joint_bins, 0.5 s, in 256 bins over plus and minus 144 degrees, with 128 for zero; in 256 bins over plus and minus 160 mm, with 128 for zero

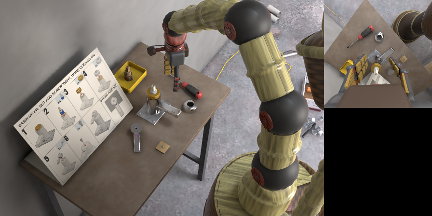R joints 45 9 32 94 1 44 107, 419 -378 192, 1 0 -100, -47 88 0, 73. Torso joints 267. Base. Camera 171 661 1493, 16 -56 -81, -96 -27 0

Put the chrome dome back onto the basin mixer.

133 130 132 130 128 120 78 141 128 128 128 128
